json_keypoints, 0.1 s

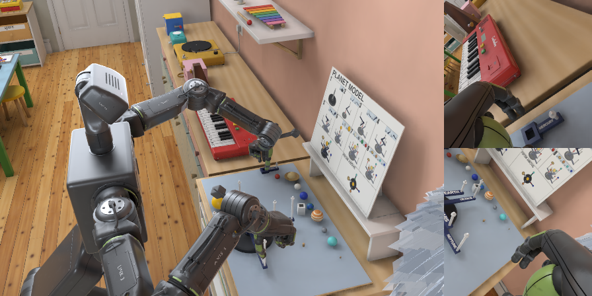R 392 -319 1016, 1 0 -100, 90 43 1, 43, tips 15 18 124, 23 76 126, 6 75 125, -10 40 66, -21 39 59. L 566 278 829, 0 0 -100, 0 -100 0, 43, tips 15 -18 125, 24 -76 126, 7 -76 125, -10 -40 66, -21 -39 60. Base. Camera 139 -1040 1802, 17 82 -54, 97 -23 -5
{"right": {"points": [391.6, -319.2, 1136.2, 364.0, -332.0, 1016.0, 420.6, -305.3, 1016.5], "thumb": [15.1, 18.0, 124.2], "index": [23.2, 75.8, 125.6], "middle": [6.0, 75.3, 125.2], "ring": [-10.0, 40.1, 66.2], "little": [-21.5, 38.9, 59.5]}, "left": {"points": [566.9, 277.6, 948.6, 566.5, 246.8, 828.4, 566.2, 309.6, 828.7], "thumb": [15.0, -18.0, 124.6], "index": [24.0, -75.7, 125.5], "middle": [6.7, -75.9, 125.2], "ring": [-10.0, -40.3, 66.5], "little": [-21.0, -39.4, 59.6]}, "base": [0.0, 0.0, 0.000]}

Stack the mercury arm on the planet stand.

{"right": {"points": [391.8, -319.2, 1136.2, 364.1, -332.0, 1016.0, 420.8, -305.3, 1016.4], "thumb": [14.8, 17.2, 124.2], "index": [23.2, 75.9, 125.6], "little": [-20.9, 39.1, 58.9]}, "left": {"points": [566.7, 276.5, 934.0, 566.3, 245.7, 813.8, 566.1, 308.6, 814.1], "thumb": [15.0, -17.5, 124.6], "index": [24.0, -76.0, 125.6], "ring": [-10.0, -40.8, 66.6], "little": [-20.7, -39.4, 59.8]}, "base": [0.0, -0.1, 0.000]}
